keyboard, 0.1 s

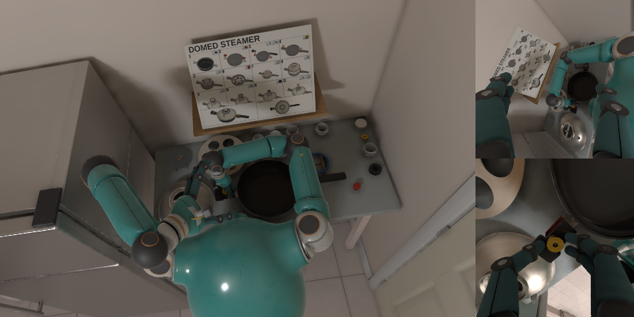R -207 1233 608, 1 100 -1, 79 -1 -61, 31, tips 0 -24 145, 12 24 147, -12 23 147. L -143 744 369, 47 45 76, 37 68 -64, 126, tips 0 75 145, 12 -74 147, -12 -74 147. Base. Camera 2178, -10 85 52, 99 12 0

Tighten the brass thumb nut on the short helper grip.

R> x10
